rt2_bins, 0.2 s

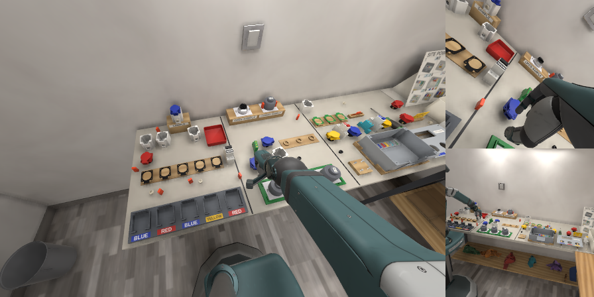R 154 462 115, 5 -1 -100, 15 99 0, 16, tips 15 25 124, 15 69 125, 7 43 75. Base. Head 76 55. Camera -43 243 633, 14 56 -82, 97 -24 0

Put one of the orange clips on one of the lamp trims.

0 115 137 127 126 114 155 213 128 128 128 128 128 128 128 128 128 128 128 128 128 128
